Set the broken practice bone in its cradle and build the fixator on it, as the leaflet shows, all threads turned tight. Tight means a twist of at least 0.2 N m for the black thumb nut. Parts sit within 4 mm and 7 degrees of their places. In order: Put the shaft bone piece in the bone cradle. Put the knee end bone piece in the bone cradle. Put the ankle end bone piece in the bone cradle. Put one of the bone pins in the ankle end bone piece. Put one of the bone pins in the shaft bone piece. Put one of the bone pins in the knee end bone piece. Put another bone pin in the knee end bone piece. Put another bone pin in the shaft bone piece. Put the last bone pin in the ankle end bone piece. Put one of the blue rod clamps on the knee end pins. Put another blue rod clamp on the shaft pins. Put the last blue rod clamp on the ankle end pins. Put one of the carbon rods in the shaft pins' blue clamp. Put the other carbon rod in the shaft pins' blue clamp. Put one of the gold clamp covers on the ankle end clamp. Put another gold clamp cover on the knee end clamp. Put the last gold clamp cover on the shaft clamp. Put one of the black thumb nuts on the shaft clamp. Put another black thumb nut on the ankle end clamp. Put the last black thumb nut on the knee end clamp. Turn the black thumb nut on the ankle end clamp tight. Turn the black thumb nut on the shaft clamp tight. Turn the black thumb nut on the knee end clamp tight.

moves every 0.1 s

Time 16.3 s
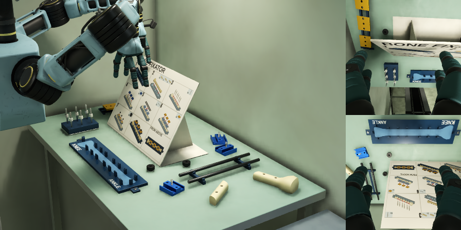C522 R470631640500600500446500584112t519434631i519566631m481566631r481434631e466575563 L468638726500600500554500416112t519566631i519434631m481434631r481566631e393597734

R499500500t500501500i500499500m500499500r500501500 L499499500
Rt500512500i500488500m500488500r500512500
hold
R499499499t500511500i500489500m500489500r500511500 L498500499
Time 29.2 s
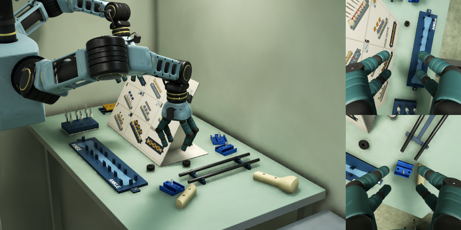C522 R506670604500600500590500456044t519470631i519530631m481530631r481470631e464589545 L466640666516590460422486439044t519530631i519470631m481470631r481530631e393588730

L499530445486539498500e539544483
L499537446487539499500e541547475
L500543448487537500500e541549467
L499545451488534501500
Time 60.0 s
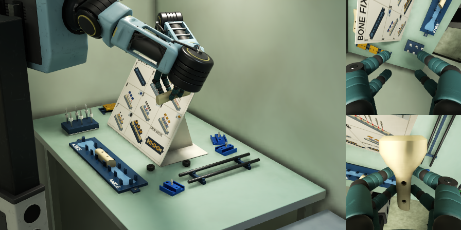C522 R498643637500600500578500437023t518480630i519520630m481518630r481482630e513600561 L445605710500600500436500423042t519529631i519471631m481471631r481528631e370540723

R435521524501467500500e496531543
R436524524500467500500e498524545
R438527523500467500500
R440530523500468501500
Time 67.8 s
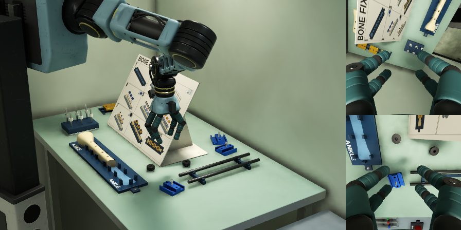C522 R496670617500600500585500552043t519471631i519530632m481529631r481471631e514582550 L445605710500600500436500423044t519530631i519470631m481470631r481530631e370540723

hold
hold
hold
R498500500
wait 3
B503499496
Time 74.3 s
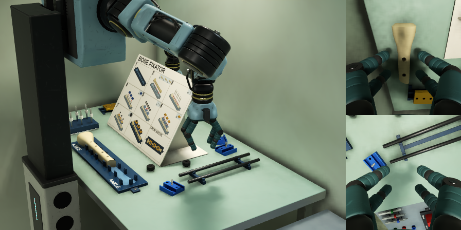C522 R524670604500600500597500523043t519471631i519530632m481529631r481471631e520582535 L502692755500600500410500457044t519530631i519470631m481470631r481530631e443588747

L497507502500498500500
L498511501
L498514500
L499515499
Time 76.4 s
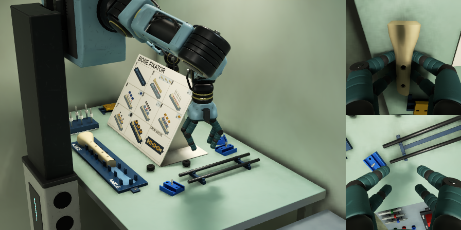C522 R524670604500600500597500523043t519471631i519530632m481529631r481471631e520582535 L501700755500600500411500455021t519519630i519482630m481482630r481518630e445594743

L499467500i500529485m500528485e494474512
L499451500r500472486
L499437499m500529485
L499429499500501500500
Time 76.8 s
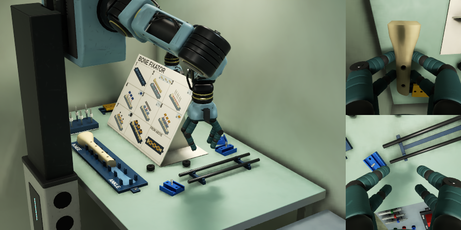C522 R524670604500600500597500523043t519471631i519530632m481529631r481471631e520582535 L501684756500600500411500455021t519519630i519482630m481482630r481518630e442584749

L499425499
L499424499
L499424499
L499423499
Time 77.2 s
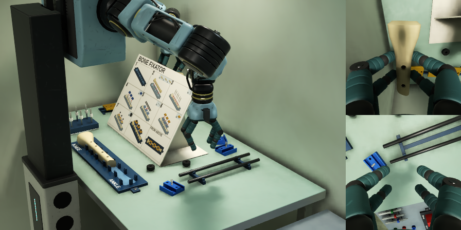C522 R524670604500600500597500523043t519471631i519530632m481529631r481471631e520582535 L502659755501600501410501456021t519519630i519482630m481482630r481518630e433571753

L499423499e484468502
L499423499
L499424498
L499426498
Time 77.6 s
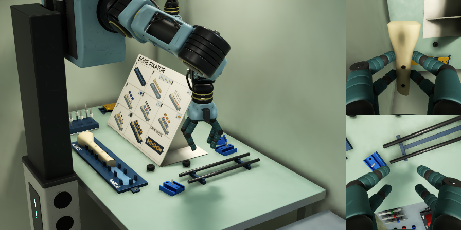C522 R524670604500600500597500523043t519471631i519530632m481529631r481471631e520582535 L502634755501600500410501456021t519519630i519482630m481483630r481518630e427561754

L499433498500501501500
L499444498
L499460498
L499477499
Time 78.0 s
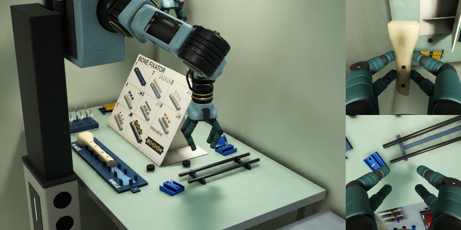C522 R524670604500600500597500523043t519471631i519530632m481529631r481471631e520582535 L501616755500600501410500457021t519519630i519482630m481483630r481518630e425555753

hold
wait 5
L498500499
hold
hold
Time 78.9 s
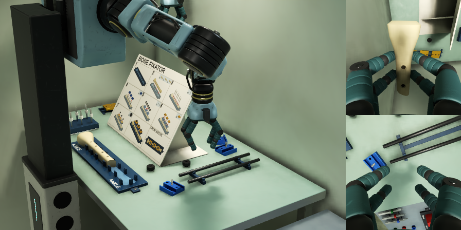C522 R524670604500600500597500523043t519471631i519530632m481529631r481471631e520582535 L501615755500600500410500457021t519519630i519482630m481482630r481518630e425554753

hold
hold
B494496506
B483490516
B470482528
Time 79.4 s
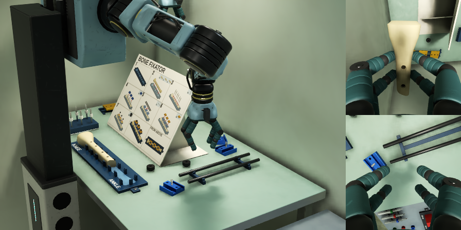C522 R523670605499600500597501525043t519471631i519530632m481529631r481471631e520582534 L498616755499600500411499455021t519519630i519482630m481482630r481518630e421554750

B460476537
B453470545
B448467550
B446466552
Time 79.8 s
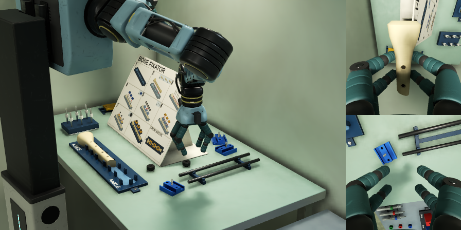C522 R515670595500600500593500537043t519471631i519530632m481529631r481471631e521582526 L471615740500600500417500444021t519519630i519482630m481482630r481518630e396554728

B447467551
B452469547
B459474540
B468480531
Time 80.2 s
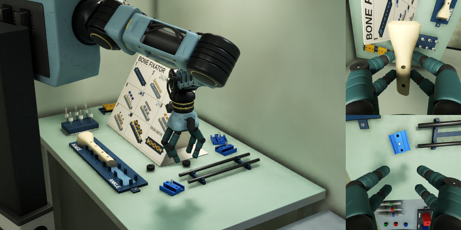C522 R509670585500600500587500549043t519471631i519530632m481529631r481471631e524583518 L446615723500600500425500433021t519519630i519482630m481482630r481518630e374554701

B479487520
B491494509
hold
hold
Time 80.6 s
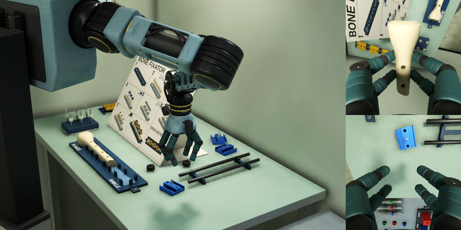C522 R508670582500600500585500552043t519471631i519530632m481529631r481471631e525583516 L440615718500600501428500431021t519519630i519482630m481482630r481518630e368554693

hold
hold
hold
hold
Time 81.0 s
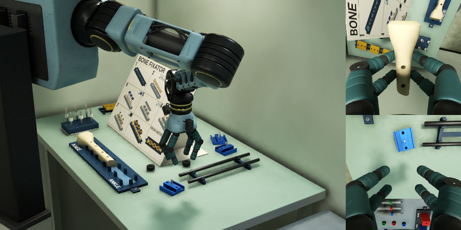C522 R508670583500600500585500552043t519471631i519530632m481529631r481471631e525582516 L440615719500600500428500431021t519519630i519482630m481482630r481518630e368554693

hold
hold
hold
Li500530484m500529484
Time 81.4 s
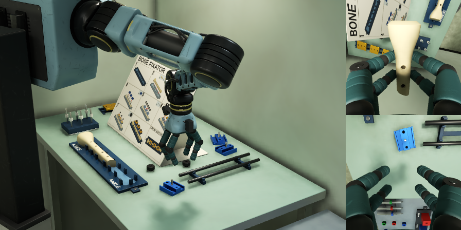C522 R508670583500600500585500552043t519471631i519530632m481529631r481471631e525583516 L440615719500600500428500431021t519519630i519482630m481482630r481518630e368554693

hold
hold
L501506489
L503514479500501500500
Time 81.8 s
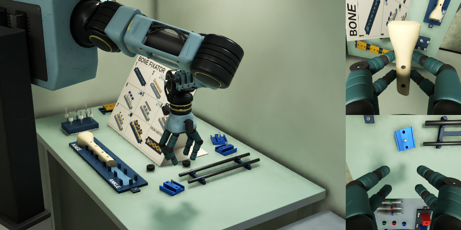C522 R508670583500600500585500552043t519471631i519530632m481529631r481471631e525582516 L440615718500600500428500431021t519519630i519482630m481483630r481518630e368554693

L506524466500502500500
L508530456500503500500
L509535448500503500500
L510537444500503499500
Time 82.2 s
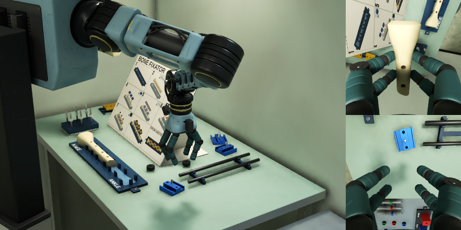C522 R508670583500600500585500552043t519471631i519530632m481529631r481471631e525582516 L443625705499600501426500433021t519519630i519482630m481483630r481518630e368557694

L510538442499503499500
L510539442499504499500e521506503
L510540442499504500500
L511540442499504500500
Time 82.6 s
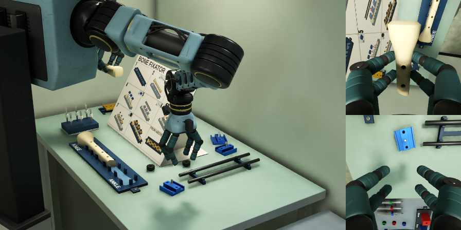C522 R508670583500600500585500552043t519471631i519530632m481529631r481471631e525582516 L446638686500600501423500436021t519519630i519482630m481483630r481518630e375559695

L510540442499503500500
L511539442499503499500
L510539442500503499500
L510540442500504499500
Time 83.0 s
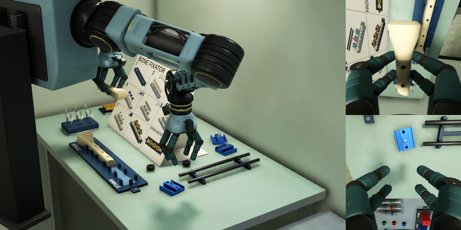C522 R508670583500600500585500552043t519471631i519530632m481529631r481471631e525582516 L450652667499600501421500439021t519519630i519482630m481483630r481518630e387564695

L510540442
L510540442499503499500
L511539442499503499500
L511539442499504499500
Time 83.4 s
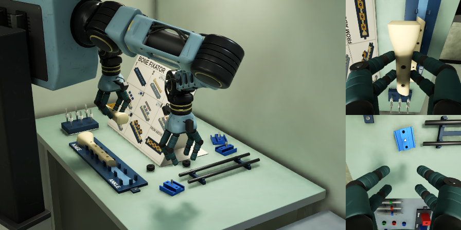C522 R508670583500600500585500552043t519471631i519530632m481529631r481471631e525582516 L454665648499600501419500441021t519519630i519482630m481483630r481518630e403572691

L511540442499504499500e547531473
L510540442500504499500e545533468
L510539444500503499500
L509536447500503499500
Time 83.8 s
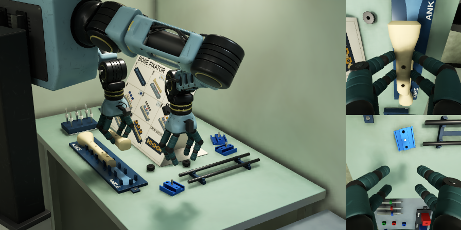C522 R508670583500600500585500552043t519471631i519530632m481529631r481471631e525583516 L458679629499600501416500445021t519519630i519482630m481483630r481518630e419584680

L508530455
L506524465500502499500
L504515478
hold
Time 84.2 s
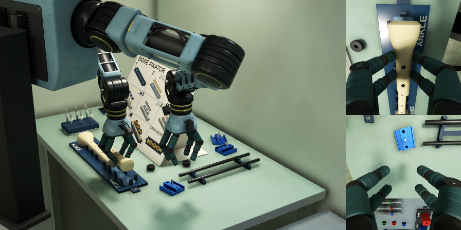C522 R508670583500600500585500552043t519471631i519530632m481529631r481471631e525583516 L460688616499600501415500447021t519519630i519482630m481483630r481518630e426592671

hold
hold
hold
hold
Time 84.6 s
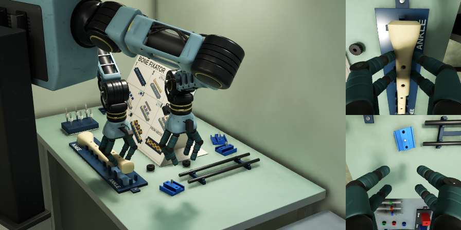C522 R508670583500600500585500552043t519471631i519530632m481529631r481471631e525583516 L460688615500600501415500447021t519519630i519482630m481483630r481518630e427593670

hold
L499499501
hold
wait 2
L499502500
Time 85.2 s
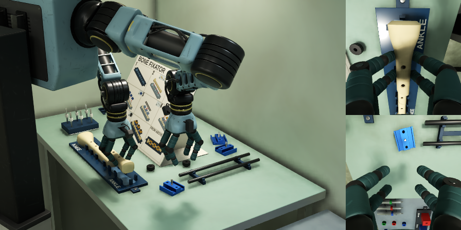C522 R508670583500600500585500552043t519471631i519530632m481529631r481471631e525583516 L461688615500600501415500447021t519519630i519482630m481483630r481518630e426593670

L500505500499500499500
L501507500
L501507500
L500507500500500499500
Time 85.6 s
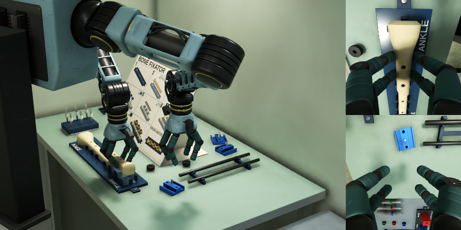C522 R508670583500600500585500552043t519471631i519530632m481529631r481471631e525583516 L461691615501600500415500447021t519519630i519482630m481483630r481518630e426594670

L499507500
L498507500
L498507501
L498506501
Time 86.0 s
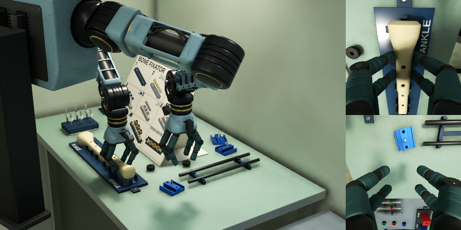C522 R508670583500600500585500552043t519471631i519530632m481529631r481471631e525583516 L461693616501600500415501447021t519519630i519482630m481483630r481518630e426596669

L498506502
L498507501
L498508501
L498509500
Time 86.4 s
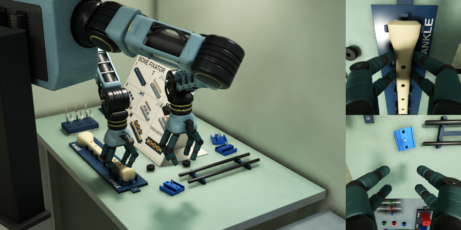C522 R508670583500600500585500552043t519471631i519530632m481529631r481471631e525583516 L461696616501600500415501447021t519519630i519482630m481483630r481518630e426597669

L498508500t500484494i500530483
L499507500
L499505499
hold
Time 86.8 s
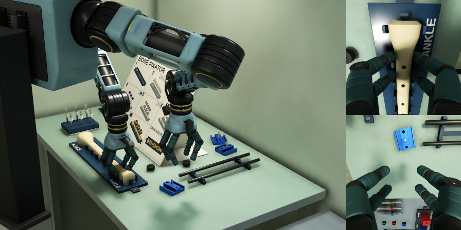C522 R508670583500600500585500552043t519471631i519530632m481529631r481471631e525583516 L461698616501600500415501447021t518519630i519482630m481483630r481518630e426598668

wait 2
Lt500491497i500516493m500516493r500485494
Lt500501500i500501500m500501500r500501500
Lt500502500i500498500m500498500r500502500
Lt500504500i500496500m500496500r500504500
Lt500507500i500492500m500491500r500507500
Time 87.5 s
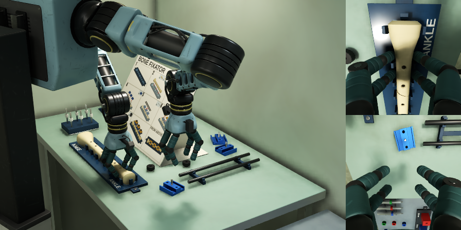C522 R508670583500600500585500552043t519471631i519530632m481529631r481471631e525583516 L461698616501600500415501447028t518523630i519479630m481480630r481521630e426599667

Lt500508501i500491501m500490501r500509501
Lt500505501i500493501m500493501r500507501
Lr500504501
L498496500
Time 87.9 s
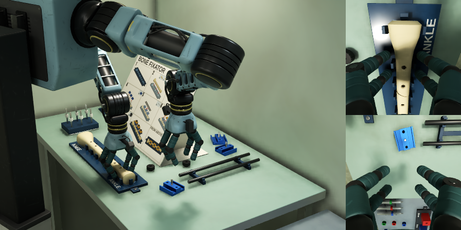C522 R508670583500600500585500552043t519471631i519530632m481529631r481471631e525583516 L461698616501600500415501447041t518529631i519472631m481472631r481529631e426599667

L498491500
L499484500
L499479500
L499477500
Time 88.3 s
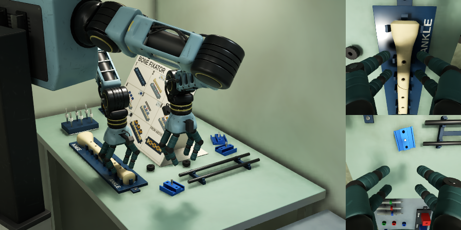C522 R508670583500600500585500552043t519471631i519530632m481529631r481471631e525583516 L461693616501600500415501447042t518529631i519471631m481472631r481529631e426596669

L498479500
L499485500
L498492500
hold
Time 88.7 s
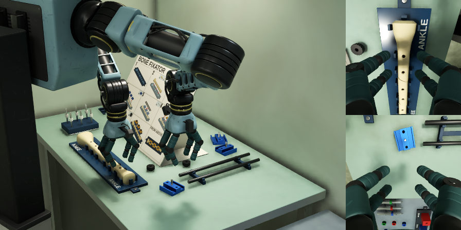C522 R508670583500600500585500552043t519471631i519530632m481529631r481471631e525583516 L461689616501600500415501447042t518529631i519471631m481472631r481529631e426593671

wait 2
Lt500495500i500505500m500505500r500495500
L499499500
Lt500495500
Lt500495500i500505500m500505500r500495500
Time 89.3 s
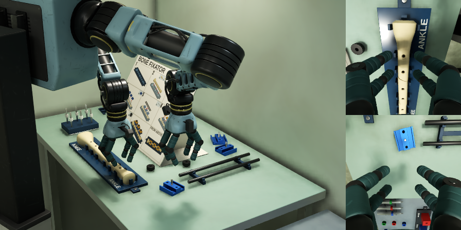C522 R508670583500600500585500552043t519471631i519530632m481529631r481471631e525583516 L461688616501600500415501447033t518524631i519475631m481476631r481525631e426593671

Lt500498500i500502500m500501500r500498500
Lt500494498i500510497m500510497r500490497
Lt500498500i500502500m500502500r500497500
Lt500493498i500511497m500511497r500489497
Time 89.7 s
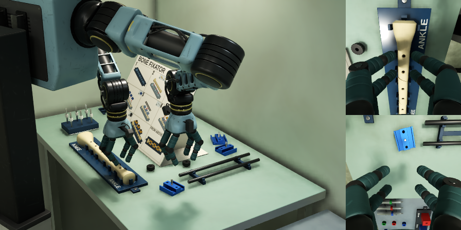C522 R508670583500600500585500552043t519471631i519530632m481529631r481471631e525583516 L461688616501600500415501447021t518519630i519482630m481482630r481518630e426593671

L499497500t500502501i500498501m500498501r500502501
L498488502500498500500t500502501i500498501
L496476506500495500500m500495502r500505502
L492468516500486500500
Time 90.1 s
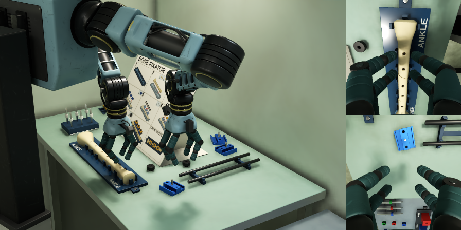C522 R508670583500600500585500552043t519471631i519530632m481529631r481471631e525583516 L461685616501600500416501445023t518520631i519481630m481481630r481519630e425591672

L487466528500477500500
L483475539500469500500
L480485545500464500500
L479494547500461501500
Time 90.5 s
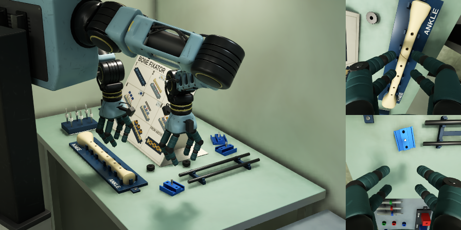C522 R508670583500600500585500552043t519471631i519530632m481529631r481471631e525583516 L456676628502600500437501423024t518520631i519481631m481480631r481520631e416585682

L479497548500460501500
L479499547500460501500
L479500548501461500500
L479500548501461500500
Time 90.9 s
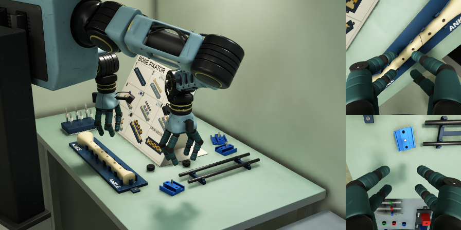C522 R508670583500600500585500552043t519471631i519530632m481529631r481471631e525582516 L450675644501600500478500402024t518520631i519480631m481480631r481520631e402583690

L479500548501461500500
L479500548500461500500
L479500547500461500500
L479500548500461500500
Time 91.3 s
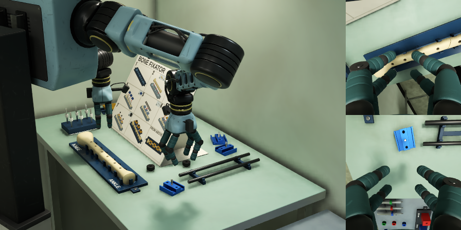C522 R508670583500600500585500552043t519471631i519530632m481529631r481471631e525582516 L443675660501600500523500403024t518520631i519480631m481480631r481520631e386582694

L479500547500461501500
L479500548500461501500e467496501
L480500548500460500500e470494500
L480499548501461500500
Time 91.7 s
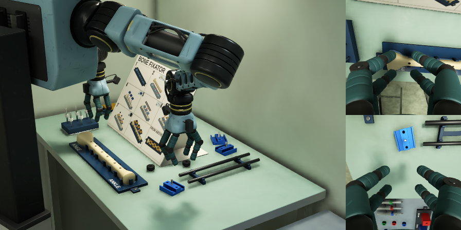C522 R508670583500600500585500552043t519471631i519530632m481529631r481471631e525582516 L437676676500600500564500423024t518520631i519480631m481480631r481520631e374581695

L480499547501461500500
L480499547501461500500
L480500547500461500500
L480500546500462500500
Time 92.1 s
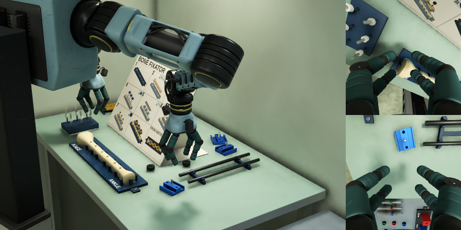C522 R508670583500600500585500552043t519471631i519530632m481529631r481471631e525583516 L431675692500600500591500460024t518520631i519480631m481480631r481520631e365580694

L481501544500464500500
L483505537501469500500
L487510529501476500500
L492509517501485500500
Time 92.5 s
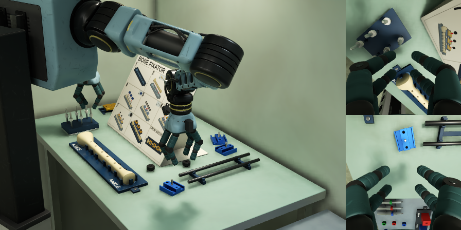C522 R508670583500600500585500552043t519471631i519530632m481529631r481471631e525583516 L425677706500600500600500496024t518520631i519480631m481480631r481520631e361581693

L496506508
hold
hold
hold
hold
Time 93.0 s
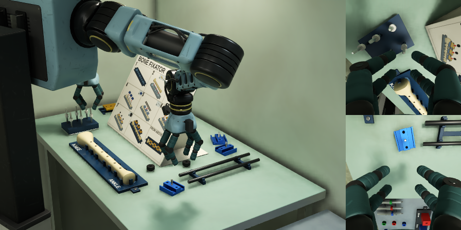C522 R508670583500600500585500552043t519471631i519530632m481529631r481471631e525583516 L424679708500600501600500503024t518520631i519480631m481480631r481520631e362582693

hold
L500499498
hold
hold
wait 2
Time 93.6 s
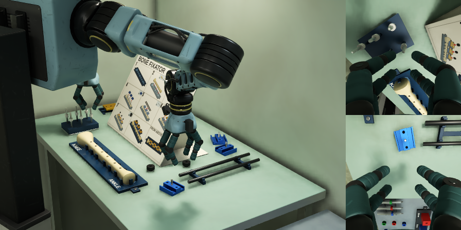C522 R508670583500600500585500552043t519471631i519530632m481529631r481471631e525583516 L425678708500600501600500502024t518520631i519480631m481480631r481520631e362582693

L499506499
L500512499
L500519499499500500500
L500521499
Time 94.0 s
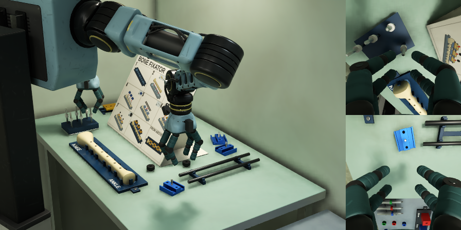C522 R508670583500600500585500552043t519471631i519530632m481529631r481471631e525583516 L425683707500600500600500503024t518520631i519480631m481480631r481520631e363583693

L499521499
L499519499
L499514499
L499510499
